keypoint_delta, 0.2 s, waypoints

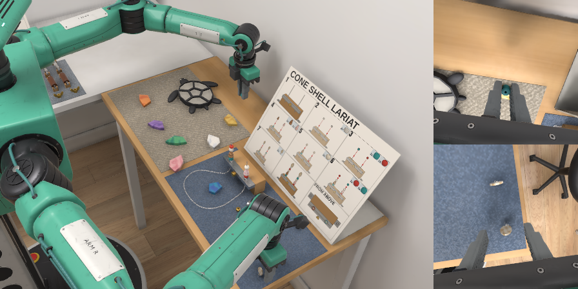R 114 983 582, 0 100 -1, 51 -1 -86, 54. L 94 931 1194, 1 100 1, 51 0 -86, 13. Base. Camera 1025, 1 70 72, 100 -1 0

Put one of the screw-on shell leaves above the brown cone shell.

R500500500500500500500500500 L489481452493500510505500488 B500500500
